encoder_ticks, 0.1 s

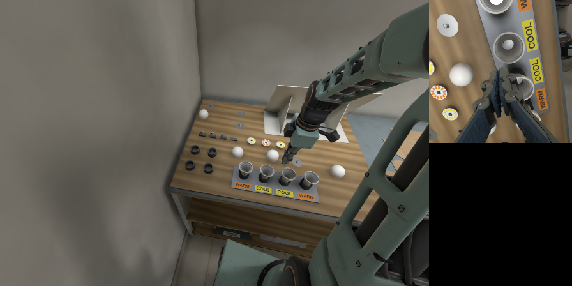R joints -2 18 3 119 0 42 -94, 440 32 152, 1 1 -100, -99 -15 -1, 0. Torso joints 381. Base. Camera -8 161 693, 61 22 -77, 34 -94 0
2028,2257,2078,3402,2046,2525,977,0,381,0,0,2048

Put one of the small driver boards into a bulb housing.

2056,2244,2071,3429,2045,2518,944,0,381,0,0,2048
